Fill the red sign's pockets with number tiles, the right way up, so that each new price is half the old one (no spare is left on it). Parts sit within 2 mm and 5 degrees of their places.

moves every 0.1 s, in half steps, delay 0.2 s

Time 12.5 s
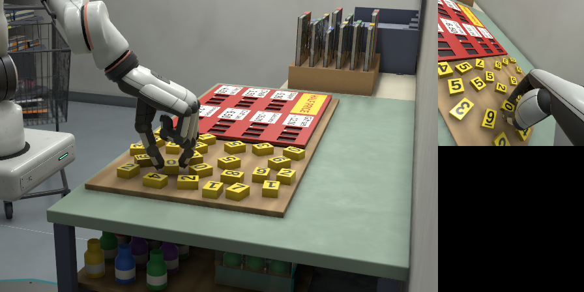C519 R479607536503600501599497512011t521544676i522590678m509563592r485560581l469558574e381498594

R504468506500506500500
R507474513500514500500
R514480523500522500500
R522484532500530500500
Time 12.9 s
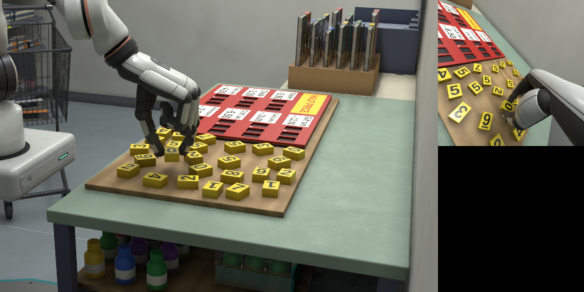C519 R479600536503600500599497510011t521544676i522590678m509563592r485560581l469558574e378498596

R525488536500534500500
R527488536500532498500
R527490536498528498500
R525492538498526500500
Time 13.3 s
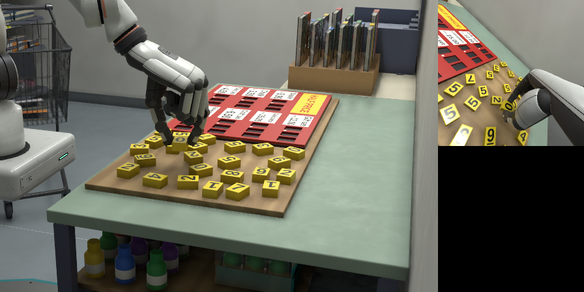C519 R484597542503600500599497490011t521544676i522590678m509563592r485560581l469558574e374497602

R527494538500524500500
R529494536500524498500
R527496536500522498500
R527496538500520498500
